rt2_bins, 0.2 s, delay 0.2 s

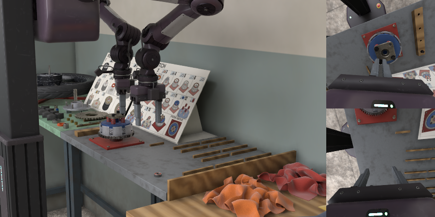R 288 -127 130, 0 1 -100, 100 0 0, 66. L 305 85 126, 0 0 -100, 40 92 0, 9. Base. Camera -521 -1466 508, 53 82 -21, 84 -54 0

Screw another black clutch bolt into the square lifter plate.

0 128 128 128 128 128 128 103 128 128 128 127 128 40 255 128 128 128
